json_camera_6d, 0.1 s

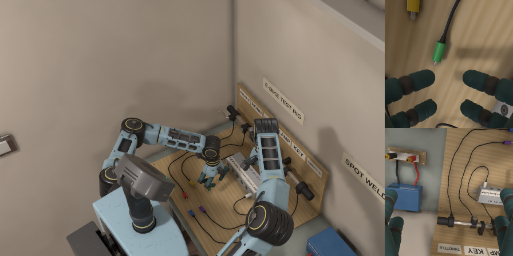R 228 158 1498, 7 70 71, -60 -54 59, 112, tips 19 -66 131, 19 66 131, -19 66 131, -19 -66 131. L 90 225 1923, 8 70 72, 71 -54 45, 25, tips 19 21 109, 19 -21 109, -19 -20 109, -19 20 109. Base. Camera 2398, -7 -70 -71
{"right": {"position": [0.228, 0.158, 1.498], "rotation": [-0.800, 0.466, -0.377, -0.596, -0.543, 0.592], "gripper": 0.112, "thumb": [0.019, -0.066, 0.131], "index": [0.019, 0.066, 0.131], "middle": [-0.019, 0.066, 0.131], "ring": [-0.019, -0.066, 0.131]}, "left": {"position": [0.090, 0.225, 1.923], "rotation": [-0.704, -0.471, 0.531, 0.706, -0.543, 0.454], "gripper": 0.025, "thumb": [0.019, 0.021, 0.109], "index": [0.019, -0.021, 0.109], "middle": [-0.019, -0.020, 0.109], "ring": [-0.019, 0.020, 0.109]}, "base": [0.000, 0.000, 0.000]}

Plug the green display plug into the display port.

{"right": {"position": [0.228, 0.157, 1.498], "rotation": [-0.800, 0.467, -0.377, -0.595, -0.542, 0.593], "gripper": 0.112, "thumb": [0.019, -0.066, 0.131], "index": [0.019, 0.066, 0.131], "middle": [-0.019, 0.066, 0.131], "ring": [-0.019, -0.066, 0.131]}, "left": {"position": [0.061, 0.227, 1.956], "rotation": [-0.476, -0.604, 0.639, 0.877, -0.385, 0.289], "gripper": 0.025, "thumb": [0.019, 0.020, 0.109], "index": [0.019, -0.021, 0.109], "middle": [-0.019, -0.021, 0.109], "ring": [-0.019, 0.020, 0.109]}, "base": [0.000, 0.000, 0.000]}
